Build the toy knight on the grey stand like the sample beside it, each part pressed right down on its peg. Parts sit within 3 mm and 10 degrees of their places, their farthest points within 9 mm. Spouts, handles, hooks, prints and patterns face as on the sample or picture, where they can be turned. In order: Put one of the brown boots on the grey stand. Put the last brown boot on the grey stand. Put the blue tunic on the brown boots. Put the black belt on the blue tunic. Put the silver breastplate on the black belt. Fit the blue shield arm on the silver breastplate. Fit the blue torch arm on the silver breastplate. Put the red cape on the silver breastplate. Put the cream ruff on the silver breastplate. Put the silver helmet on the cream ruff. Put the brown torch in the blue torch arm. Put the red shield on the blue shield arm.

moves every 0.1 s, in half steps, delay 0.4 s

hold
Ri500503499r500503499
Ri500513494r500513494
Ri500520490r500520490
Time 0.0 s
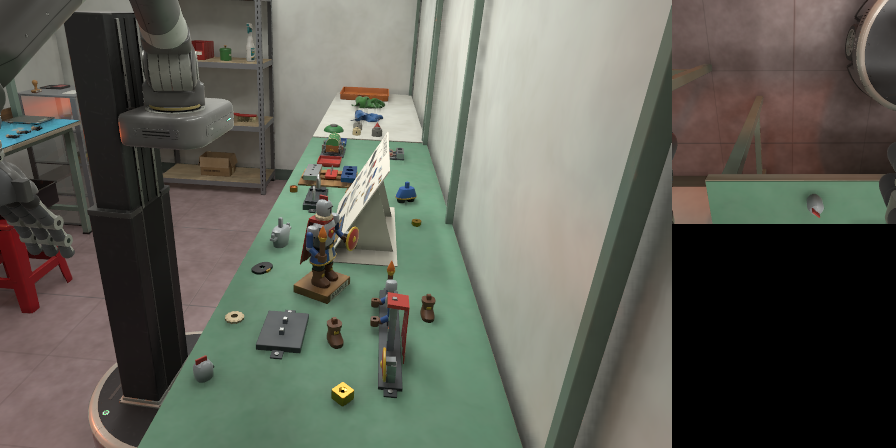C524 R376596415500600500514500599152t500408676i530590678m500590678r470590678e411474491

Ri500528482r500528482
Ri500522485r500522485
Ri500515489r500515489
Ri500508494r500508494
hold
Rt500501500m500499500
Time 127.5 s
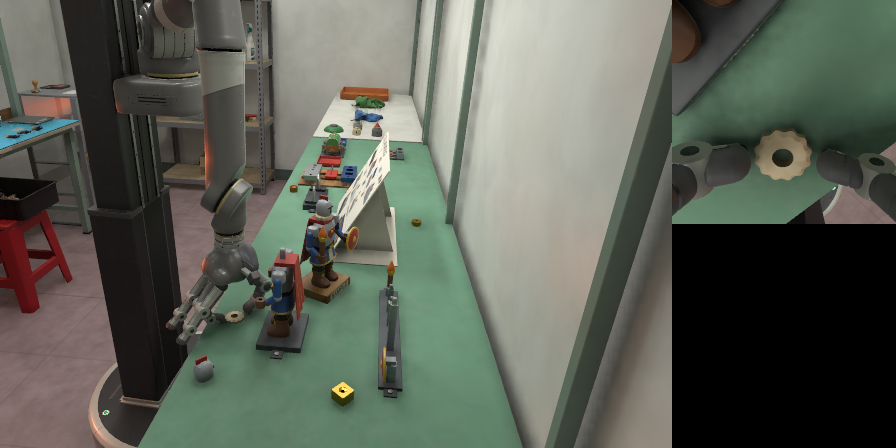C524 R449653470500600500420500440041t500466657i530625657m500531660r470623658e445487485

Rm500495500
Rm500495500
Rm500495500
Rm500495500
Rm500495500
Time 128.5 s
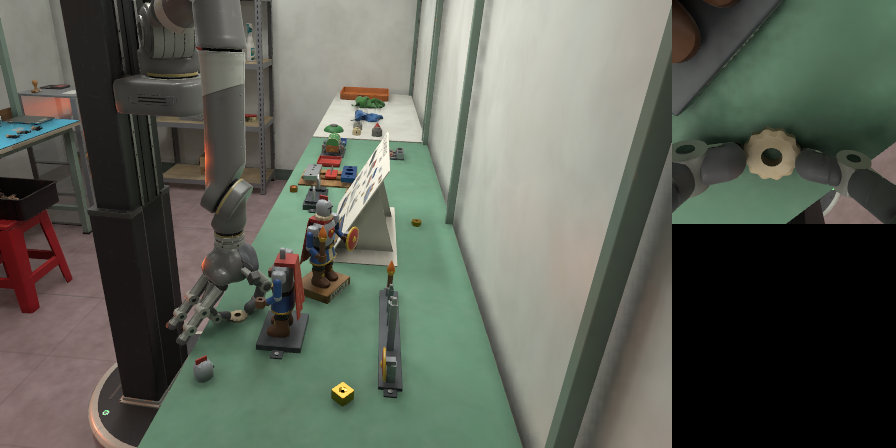C524 R449653470500600500420500440031t500462659i530625657m500517660r470623658e445487485

Rt500510497i500492506r500492506
Rt500510496i500492506m500487493r500491507
Ri500492506r500492506
Ri500492505r500493505
Ri500492505m500486492r500496503
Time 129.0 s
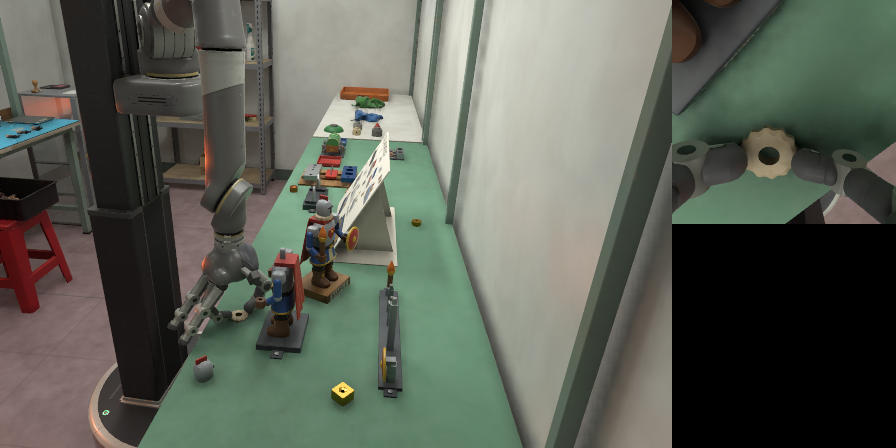C524 R449653470500600500420500440028t500464659i530619662m500515660r470619662e445486485

Ri500492505
R500494500i500492505
R500478500
R500456500i500492504
R500432500
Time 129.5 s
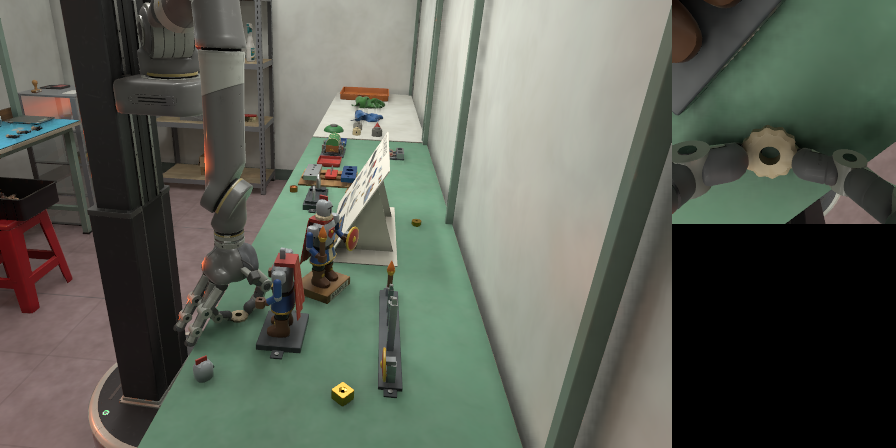C524 R449653470500600500420500440028t500464659i530608669m500515660r470608670e445486485

R503410501502498499500i500496502
R503392498503496501500i500496502
R511386495501492502500e513408573
R520388491501486502500
R532400483501476502500
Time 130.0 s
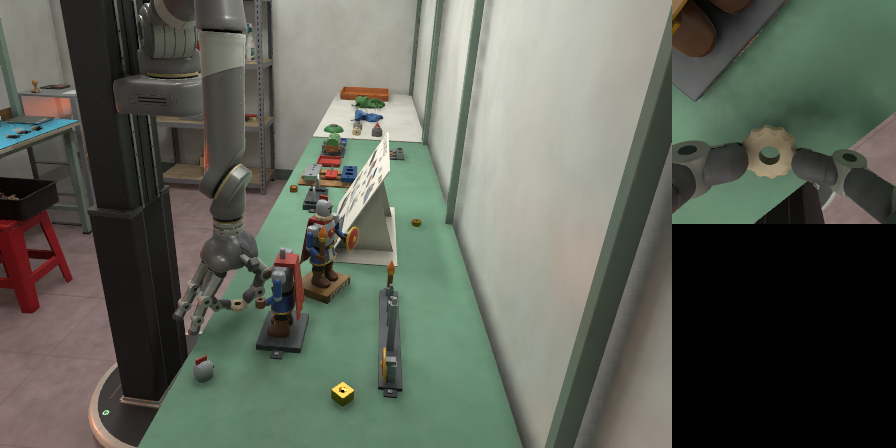C524 R449638470501600499421500439028t500464659i530598675m500515660r470608670e445473492

R548418475501464502500
R561428468503456501500
R567430467503452501500
R564436466500452500500
R559450469500456500500
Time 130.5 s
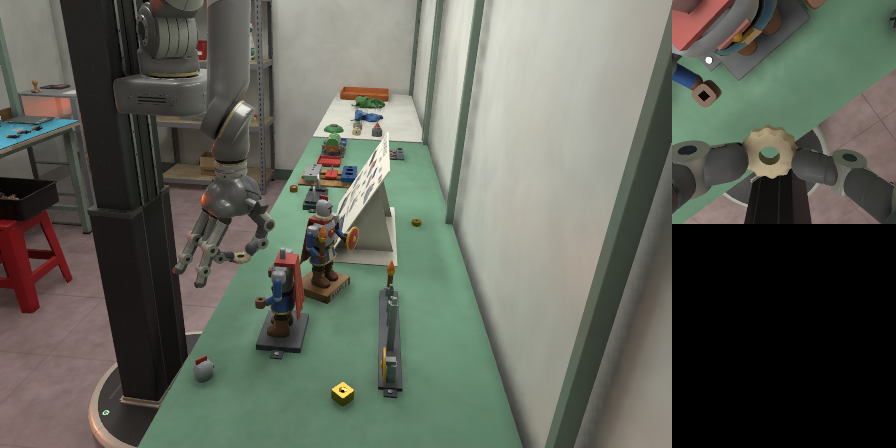C524 R455612467500600499431500428028t500464659i530595676m500515660r470608670e448452510

R552474474500464500500
R538506481500474500500
R524528489502484499500
R508534494
R499524498
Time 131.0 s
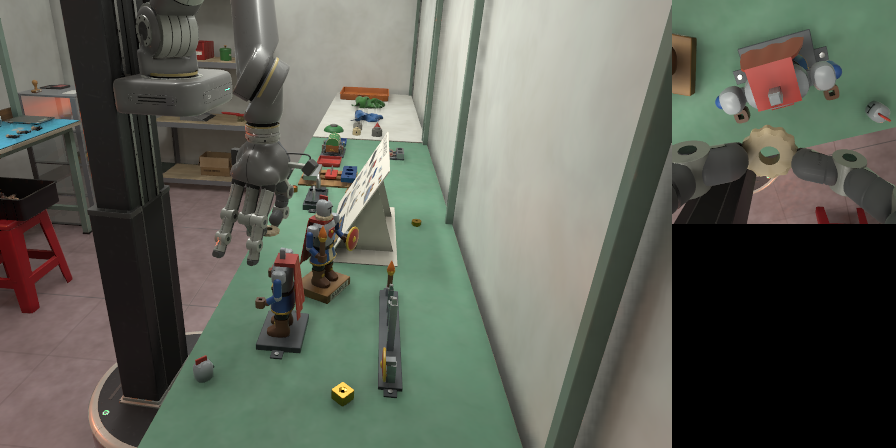C524 R472595459500600500468500405028t500464659i530595676m500515660r470608670e449449515

R498510501
hold
hold
R500500500
R500504500500498500500
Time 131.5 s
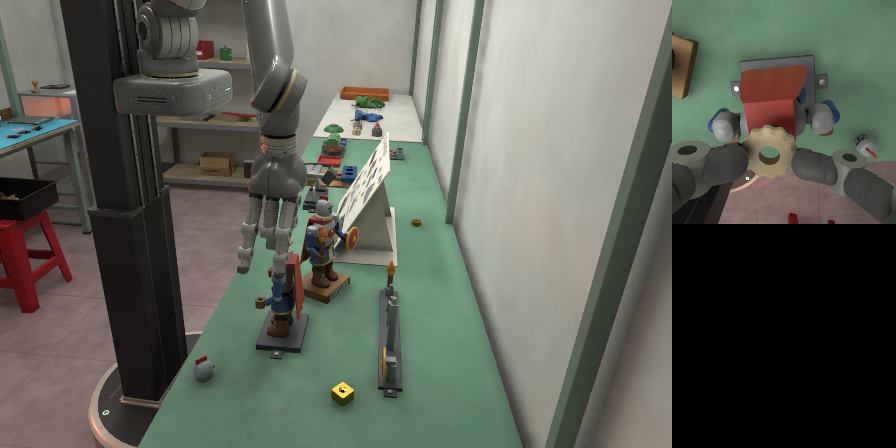C524 R476601456500600501478501403028t500464659i530595676m500515660r470608670e451454511

R501506502503496501500
R501508502
R500510500500500500500
R498510501
R498508501
R500508500
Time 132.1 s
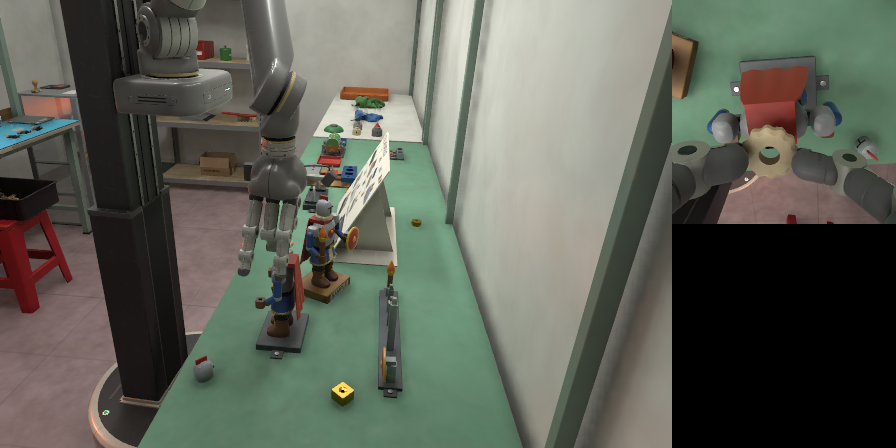C524 R476602457500600502479502402028t500464659i530595676m500515660r470608670e451455510

R500510500
R500512500
R500512500
R500512500
R498512501
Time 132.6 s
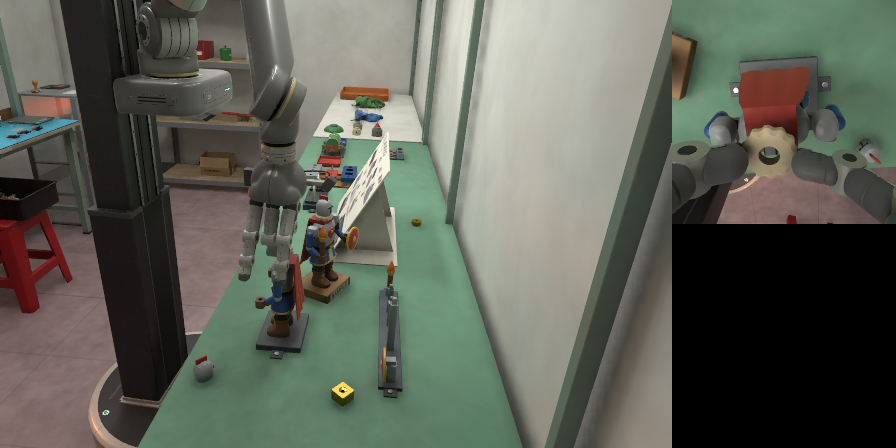C524 R476604457500600502479502402028t500464659i530595676m500515660r470608670e452457509

R498514501
R500514500
R500512500
R498512501
hold
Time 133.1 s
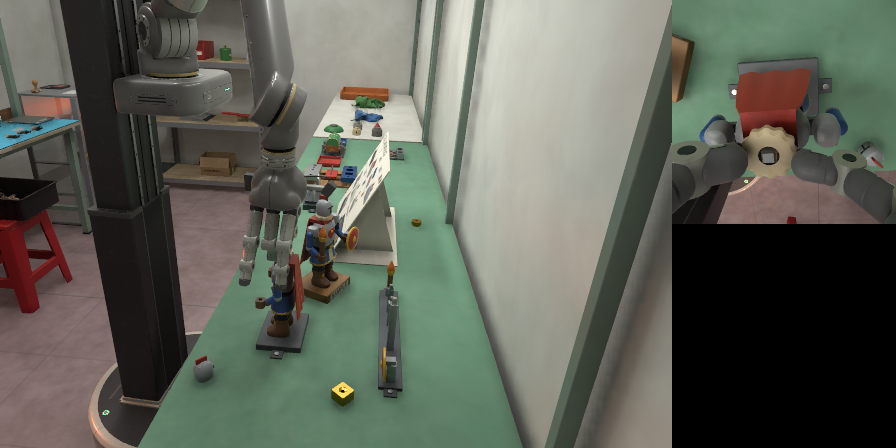C524 R476607457500600502479502402028t500464659i530595676m500515660r470608670e452458508

hold
R500502500t500507498m500489494
R500500500t500502499m500496498
Rt500499501m500501500
Rt500498504m500502500
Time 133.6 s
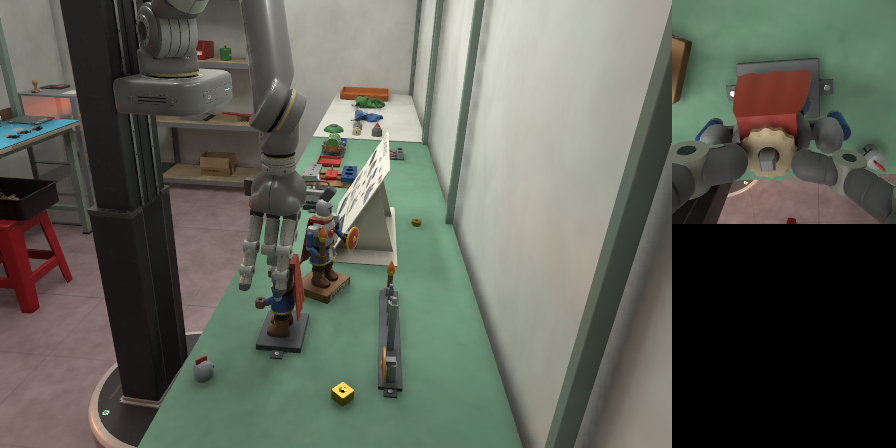C524 R476609457500600502479502402029t500463659i530595676m500515660r470608670e453459508

Rt500497506m500504500
Rt500495508m500505500
Rt500490514i500514492m500518500r500508494
Rt500491512i500517491m500518503r500511492
Rt500495508i500517490r500509493
Rt500500501i500516489
Rt500500499i500511491m500503501r500505496
R501500502t500502496i500510492r500506495
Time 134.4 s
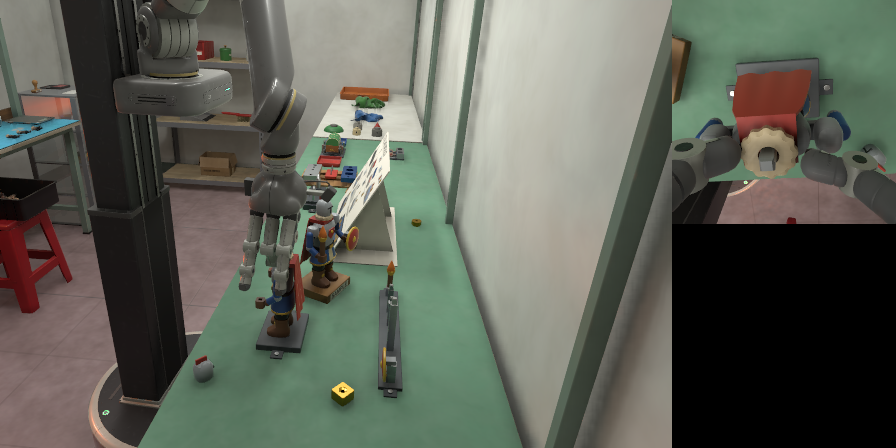C524 R476609457500600502479502402056t500453674i530609669m500532661r470614666e453459508

R501484502t500503495i500506495
R498468501t500503495r500505496
R500460500t500501498r500505496
R500464500t500500498
R500478500t500502496r500505495
